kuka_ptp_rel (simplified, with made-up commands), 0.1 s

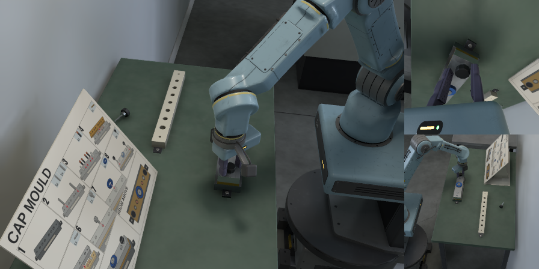R joints -44 34 -5 97 -12 57 69, 462 347 70, 0 0 -100, 73 68 0, 36. Torso joints 295. Camera 470 983 724, 6 -75 -66, -99 -12 5

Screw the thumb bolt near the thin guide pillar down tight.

PTP_REL {A1 1.70, A2 -0.25, A3 3.21, A4 0.53, A5 -2.52, A6 -0.72, A7 -10.15}
